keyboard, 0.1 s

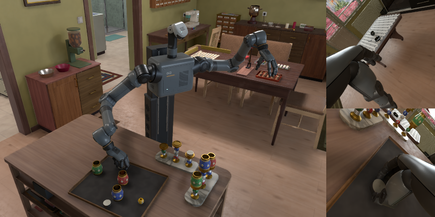R -221 995 1104, 0 100 -1, 93 0 -38, 30, tips 17 23 123, 26 70 125, 6 69 125, -13 40 65. L 653 571 1534, 0 100 0, -49 0 87, 96, tips 17 13 122, 29 -106 123, 6 -107 125, -18 -107 121. Camera 1020, 1 49 87, 100 -2 0

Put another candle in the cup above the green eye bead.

R> d1 r7 w1 x15 ring 0 0 -2
